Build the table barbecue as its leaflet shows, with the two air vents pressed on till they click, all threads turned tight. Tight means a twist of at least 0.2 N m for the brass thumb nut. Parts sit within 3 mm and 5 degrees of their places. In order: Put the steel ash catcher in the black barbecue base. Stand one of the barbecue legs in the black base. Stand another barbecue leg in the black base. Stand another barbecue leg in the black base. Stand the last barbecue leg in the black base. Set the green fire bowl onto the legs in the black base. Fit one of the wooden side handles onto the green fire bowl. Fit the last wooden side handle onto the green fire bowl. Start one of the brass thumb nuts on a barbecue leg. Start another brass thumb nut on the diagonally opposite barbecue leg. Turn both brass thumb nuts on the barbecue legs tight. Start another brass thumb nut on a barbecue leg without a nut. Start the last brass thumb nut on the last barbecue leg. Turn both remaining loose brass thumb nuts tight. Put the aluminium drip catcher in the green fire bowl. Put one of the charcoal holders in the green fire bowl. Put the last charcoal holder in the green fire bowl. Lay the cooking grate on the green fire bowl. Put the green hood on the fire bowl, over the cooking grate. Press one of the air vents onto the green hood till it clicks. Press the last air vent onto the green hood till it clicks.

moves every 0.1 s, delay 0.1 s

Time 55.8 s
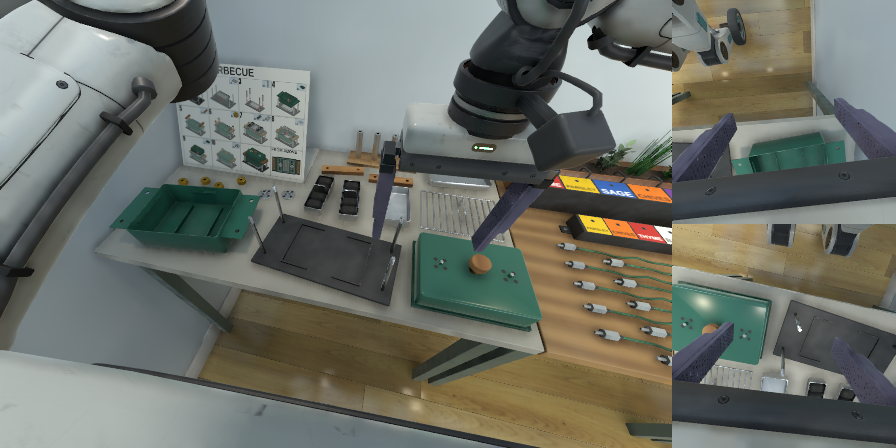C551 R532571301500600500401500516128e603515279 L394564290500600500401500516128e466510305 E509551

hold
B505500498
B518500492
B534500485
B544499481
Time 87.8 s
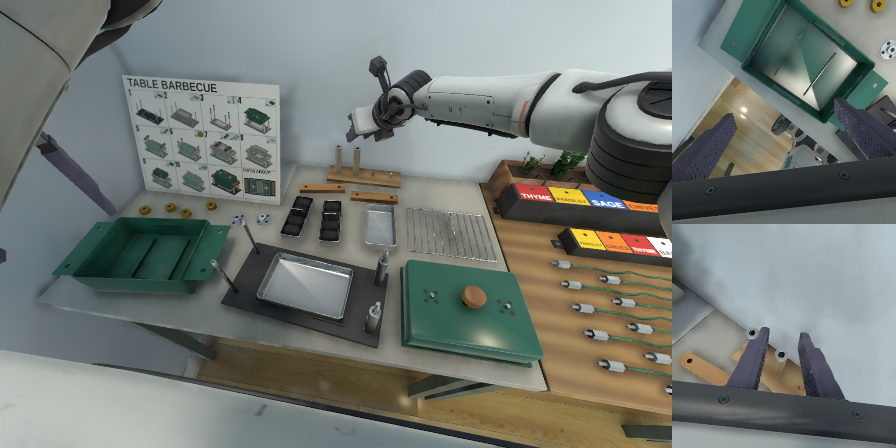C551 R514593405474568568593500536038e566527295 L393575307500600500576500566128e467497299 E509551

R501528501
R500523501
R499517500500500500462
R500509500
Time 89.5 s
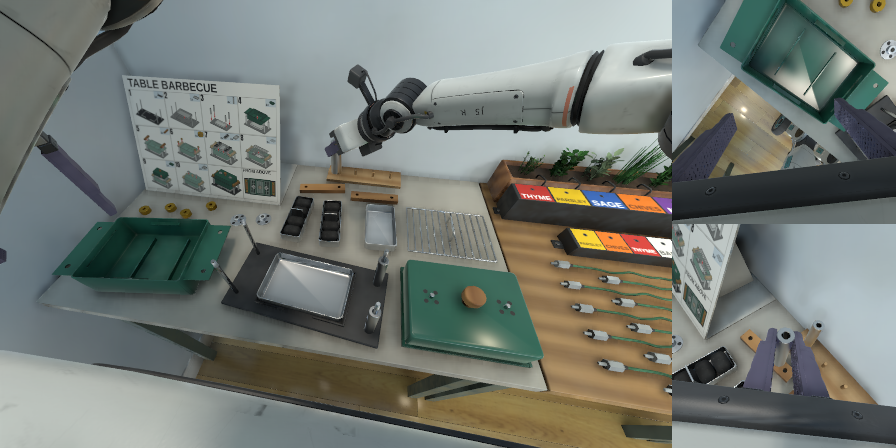C551 R495589383455568558579499562019e573517292 L393575307500600500576500566128e467497298 E509551

R460480453499481501500
R460481453500481500500
R460482452500480500500
R460482452500480500500
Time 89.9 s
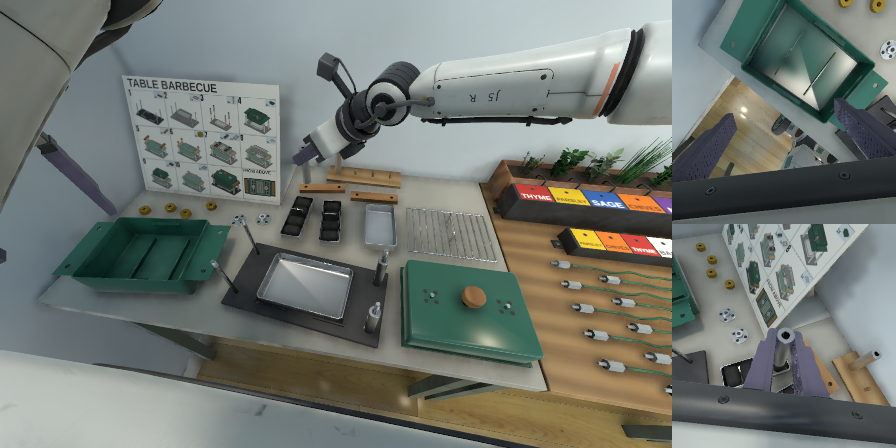C551 R478580362441568543559500581019e576515290 L393575307500600500576500566128e466497298 E509551

R461483452500481501500
R461485451500481501500e489502503
R462487453499482500500
R469492461499485500500
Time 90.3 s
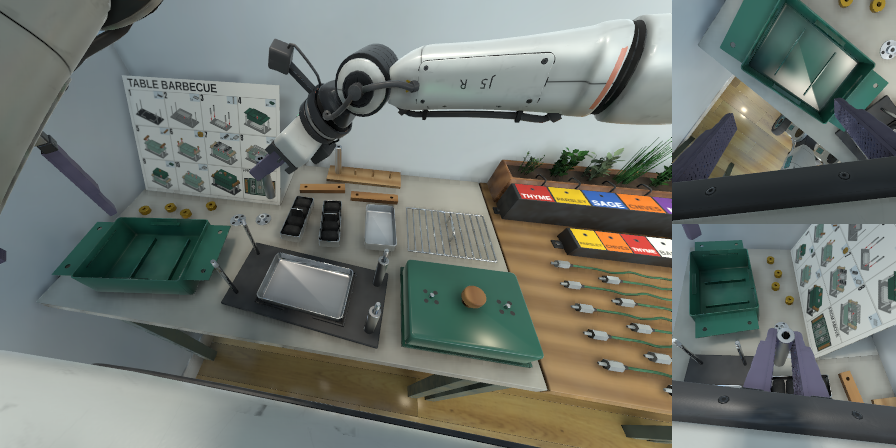C551 R461573341431568524533500595019e574516291 L393575307500600500576500566128e467497298 E509551

R477497471500489500500
R488499485500494501500
hold
R500500500
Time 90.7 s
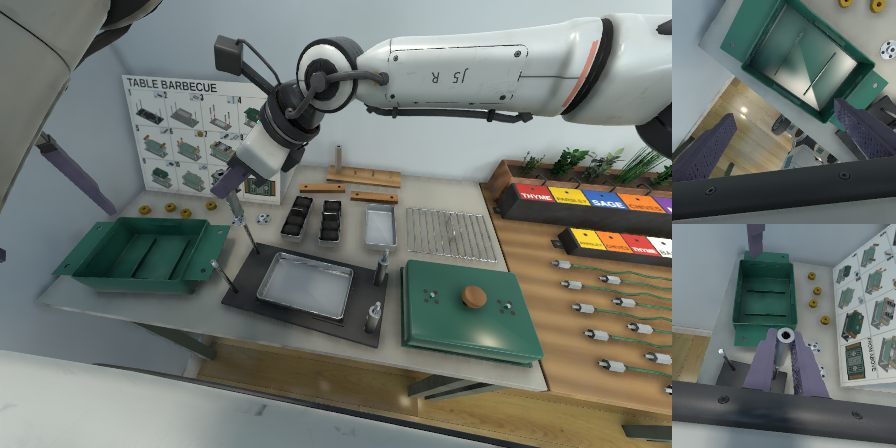C551 R451571328428568512516500599019e569517293 L393575307500600500576500566128e467497298 E509551

R500500500500500500500
R500501500
R501505501
R502510501500500499500
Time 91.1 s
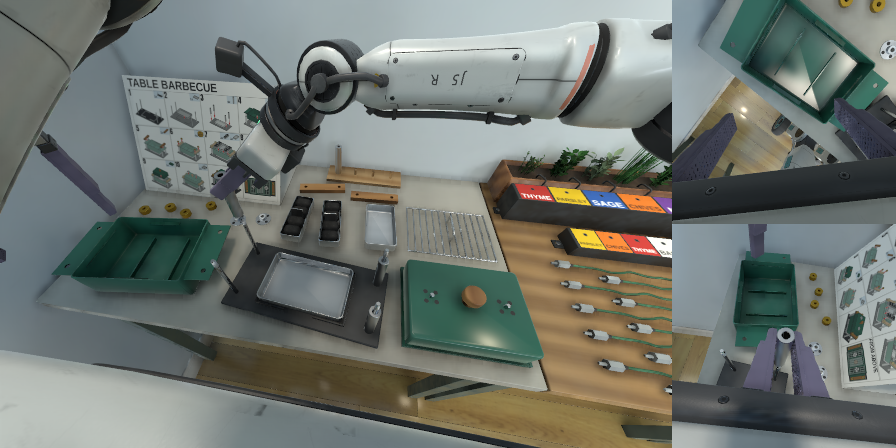C551 R451571328428568511516500599019e569517293 L393575307500600500576500566128e467497298 E509551

R501512501
R500511500
R500507500
hold
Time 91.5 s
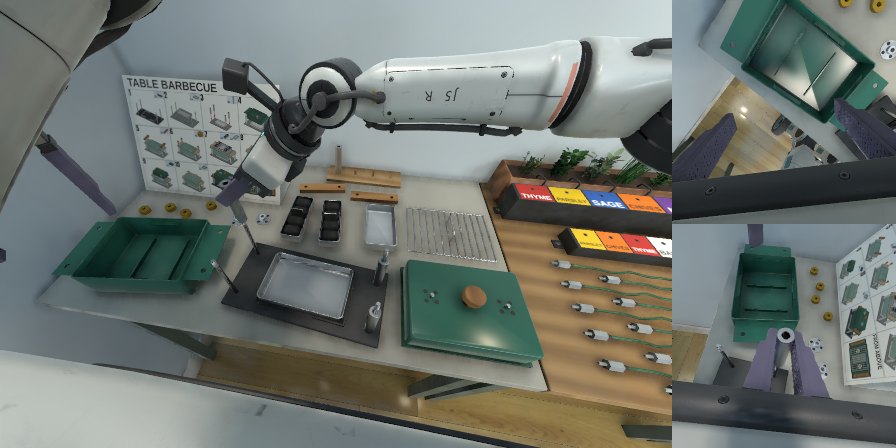C551 R451576328428569511516500599019e569519293 L393575307500600500576500566128e467497298 E509551

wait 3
R500499500
hold
R500499500
hold
hold
R500516500
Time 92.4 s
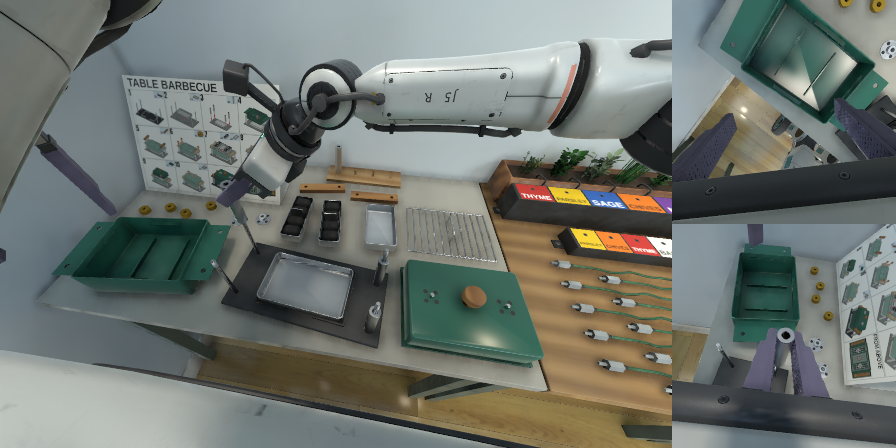C551 R451576328428569511516500599019e569520293 L393575307500600500576500566128e467497298 E509551

R500533500
R500542500
R500543500
R500543500
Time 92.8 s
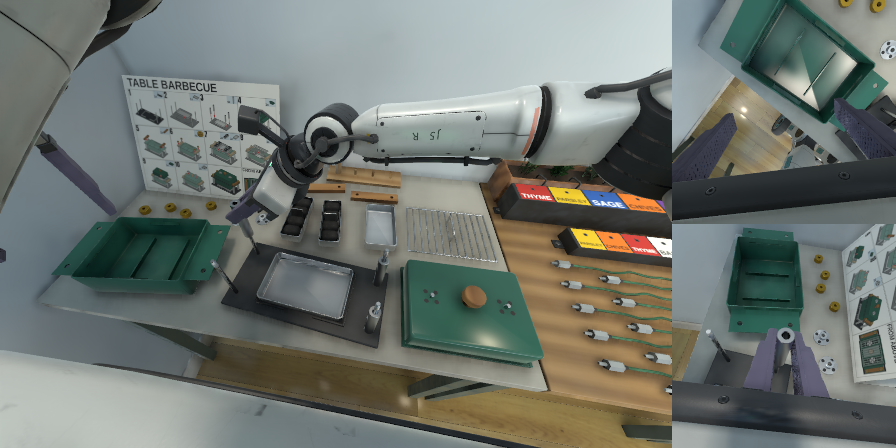C551 R451590328428569511516500599019e568526294 L393575307500600500576500566128e467497298 E509551

R501540500
R501530500
R500520500
R500510500
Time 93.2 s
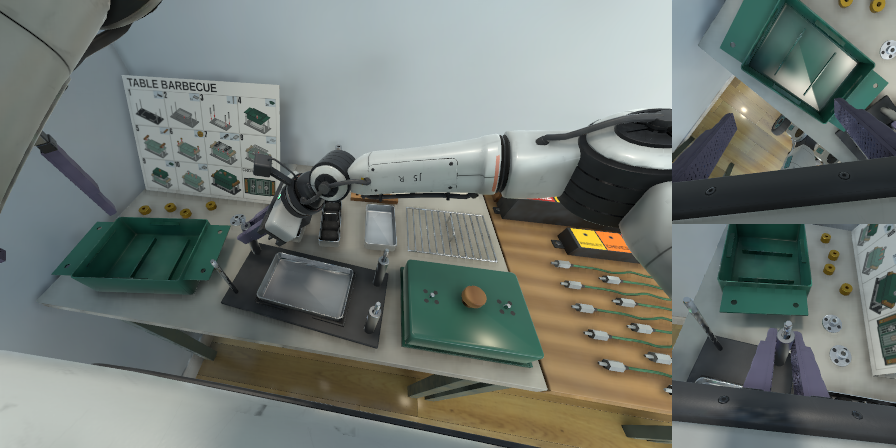C551 R451605328428569511516500599019e566535295 L393575307500600500576500566128e467497298 E509551

hold
hold
hold
R500500500500500500513
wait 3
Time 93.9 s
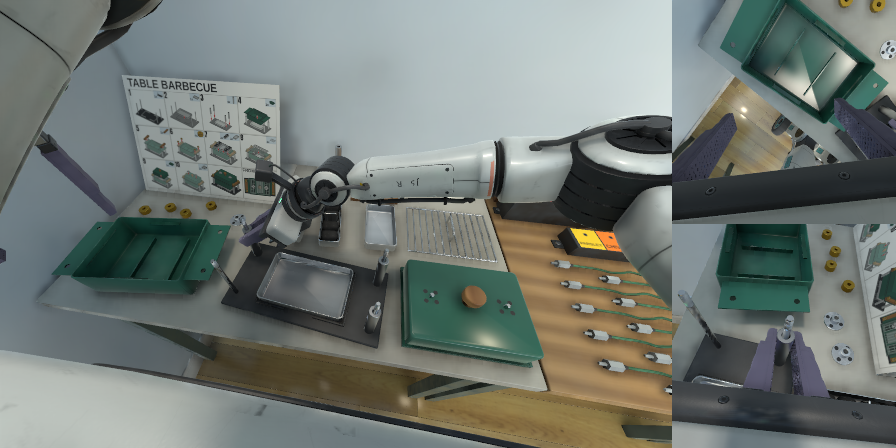C551 R451607328428569511516500599019e566537295 L393575307500600500576500566128e467497298 E509551

hold
hold
R500494500
R500482500
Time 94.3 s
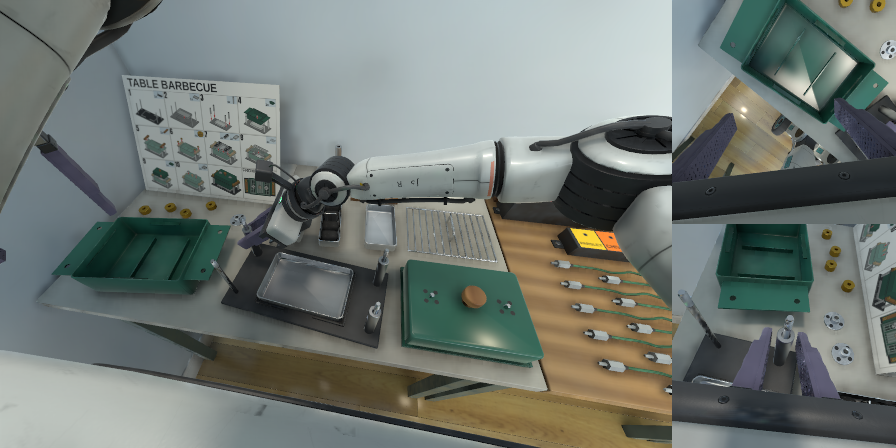C551 R451607328428569511516500599032e566537295 L393575307500600500576500566128e467497298 E509551

R500471500
R500465500
R500466500e503479498
R500471500e502482498
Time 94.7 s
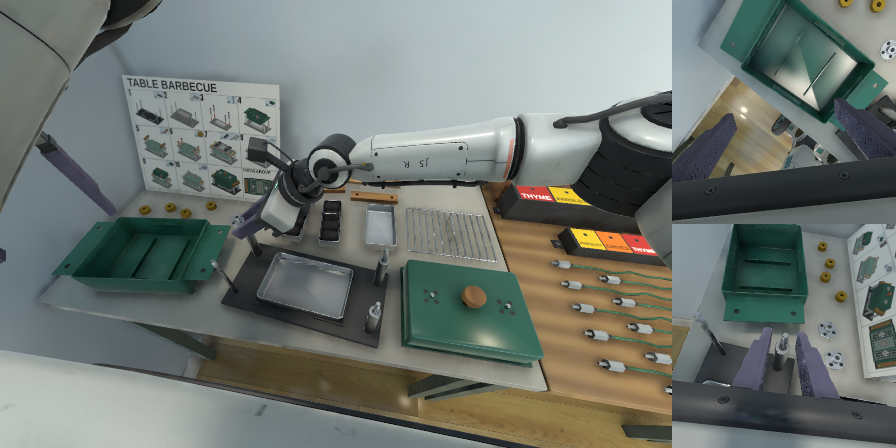C551 R451596328428569512516500599032e567530295 L393575307500600500576500566128e467497298 E509551

R500480500e502487498
R500492500e501495499
R500498500
hold
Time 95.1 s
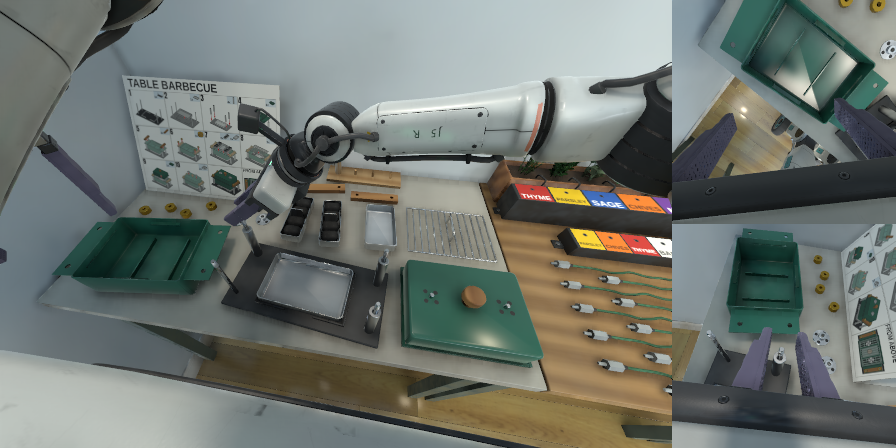C551 R451587328428569512516500599032e568524294 L393575307500600500576500566128e467497298 E509551

hold
Le499492495
Le496481489
Le493474485
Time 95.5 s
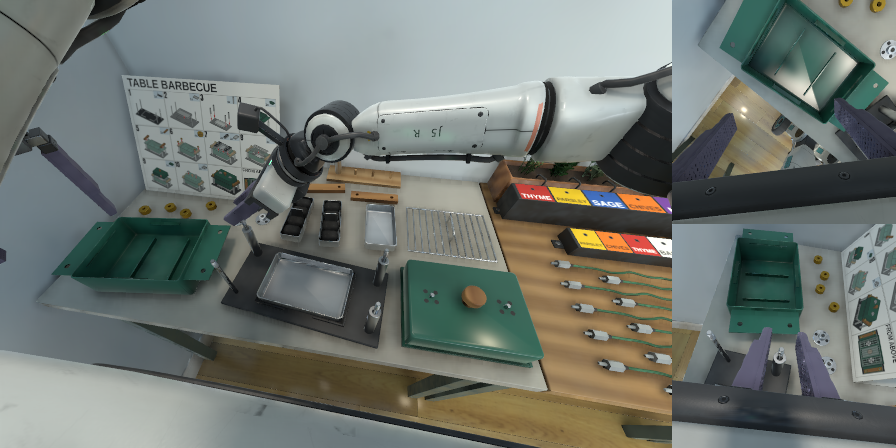C551 R451587328428569511516500599032e568525294 L393575307500600500575500566128e466496298 E509551

L500500500e491473483
Le489474482
Le488475482
Le491483487
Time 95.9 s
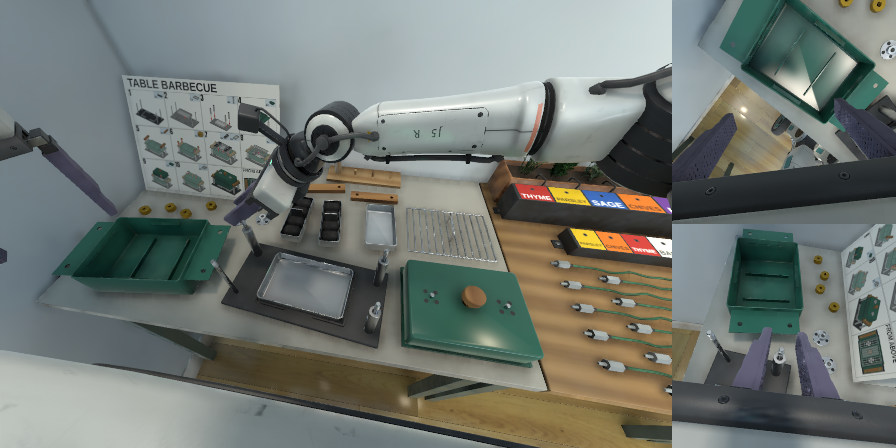C551 R451587328428569511516500599032e568525294 L393575307500600500576500566128e462485291 E509551

hold
hold
hold
hold
B500500502
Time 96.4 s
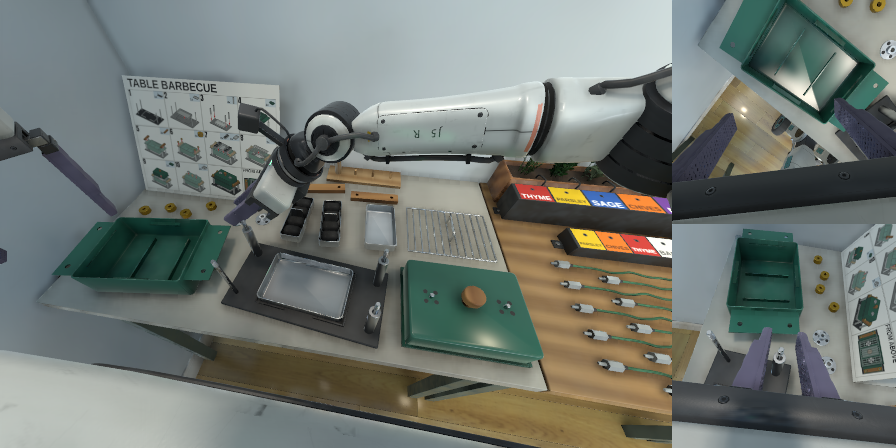C551 R451587328428569511516500599032e568525294 L393575307500600500576500566128e460481287 E509551

B500500510
B501500522
B501500536
R499501500 L499500500 B502500548
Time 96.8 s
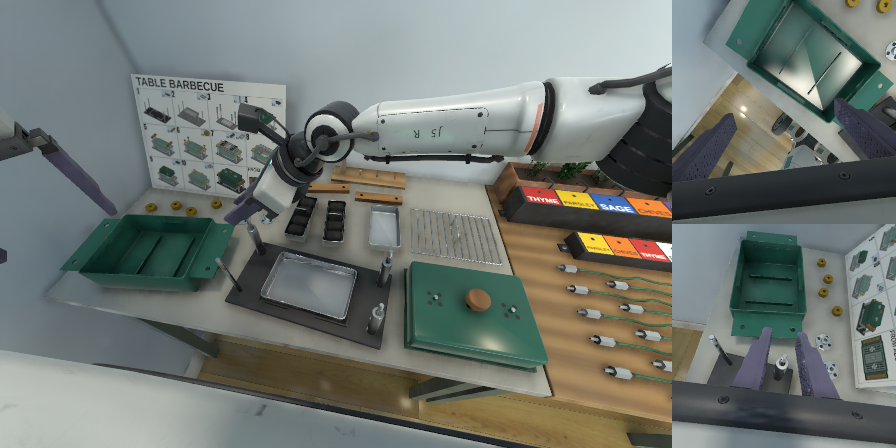C551 R451587328428569511516500599032e568525294 L393575307500600500576500566128e460481287 E509551

R498500499 L499500499 B502500557
L499500499 B503500565
B503500571
B503500574
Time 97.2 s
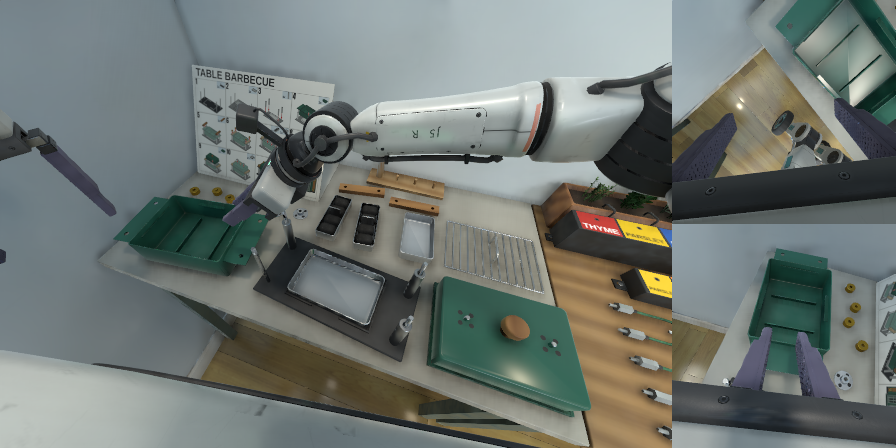C551 R451587328428569511516500599032e568525294 L393575307500600500576500566128e460481287 E509551

B503500575
R500500500 B503501573
B503501568
B503500561
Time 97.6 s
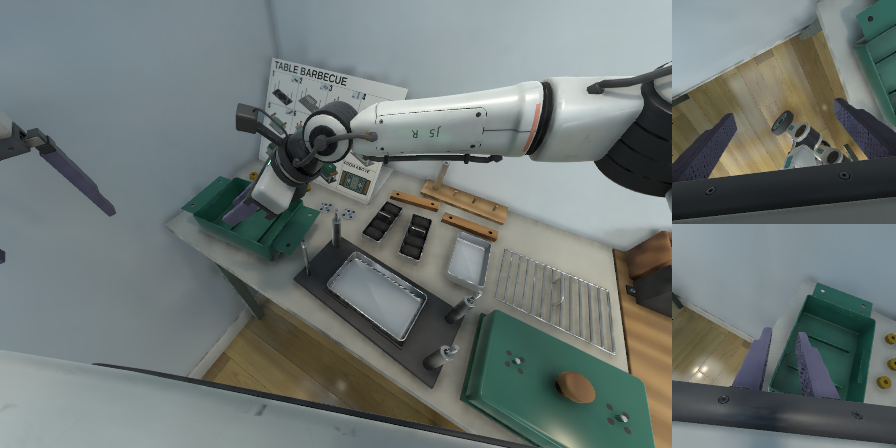C551 R451587328428569511516500599032e567525294 L393575307500600500576500566128e460481287 E509551

B502500553
B502500543
R501500500 B501500531
B501500518
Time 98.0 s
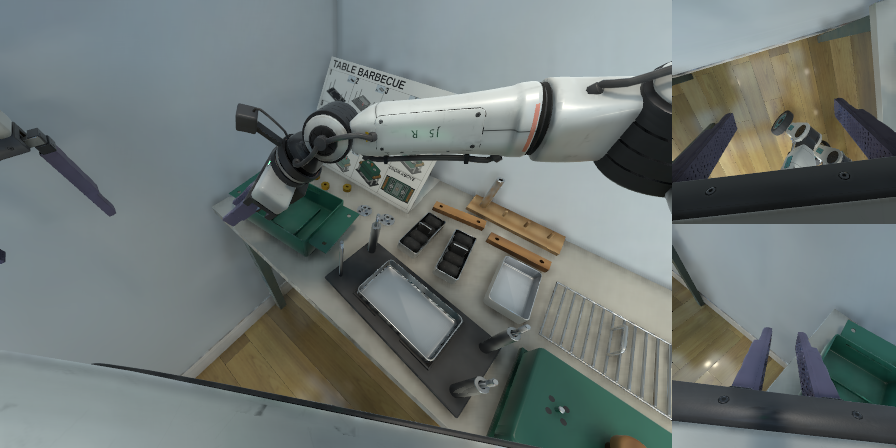C551 R451587328428569511516500599032e568525294 L393575307501600500576499566128e460481287 E509551

L501500501
R501500500 L501500501
L501500501
hold
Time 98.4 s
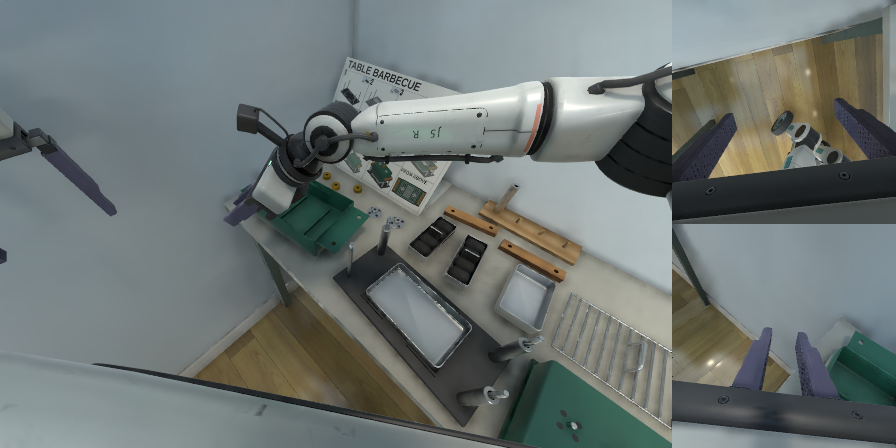C551 R451587328428569512516500599032e568525294 L393575307500600500576500566128e460481287 E509551

hold
hold
E495501
E474502
E442505
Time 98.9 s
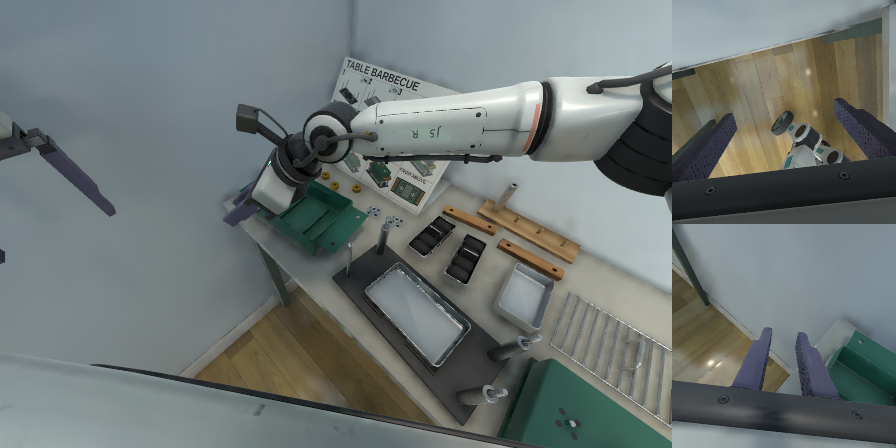C551 R450587328428569511515500599032e567525295 L392575306500600500575500566128e459481287 E508551

E409508
E385511
E376512
E385511
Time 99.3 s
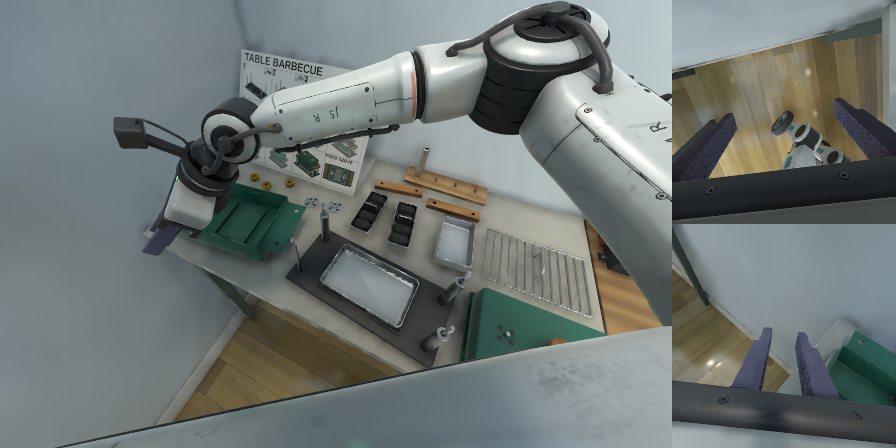C553 R417586302429569483476500597032e538524316 L372575260500600500544500590128e442480268 E486553

E411508
E446505
hold
hold
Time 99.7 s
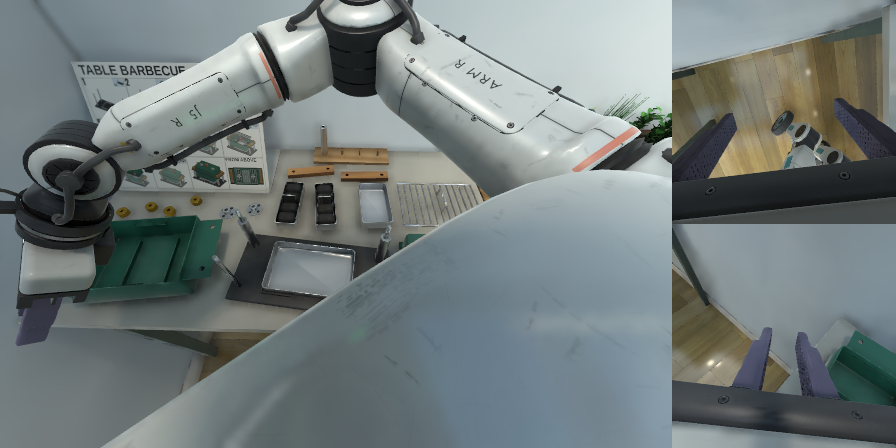C555 R398586268440569458443500582032e506523325 L371574213500600500509500600128e433480245 E465555

hold
hold
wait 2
R509500516501508499506
R518500534501516498500
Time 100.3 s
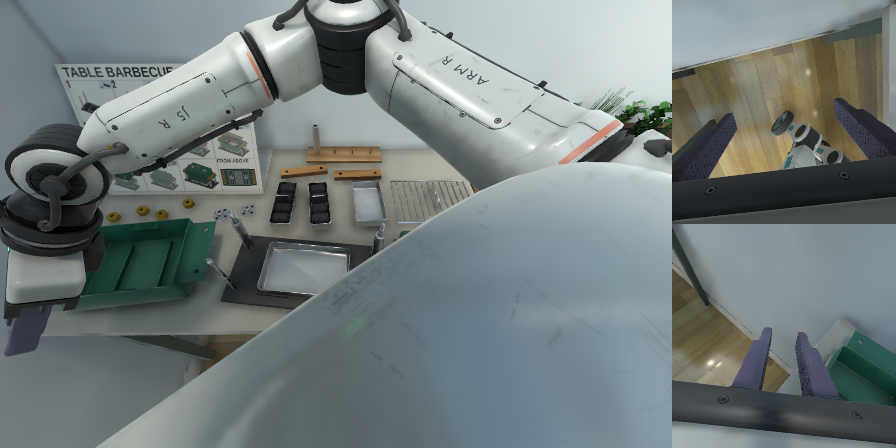C555 R397586266441569457441500581032e504523325 L371574210500600500507500600128e433479244 E464555

R524499546501521497500
R528501551501525496500
R530501552501526496500e519443482
R530501551501526495500e522469494
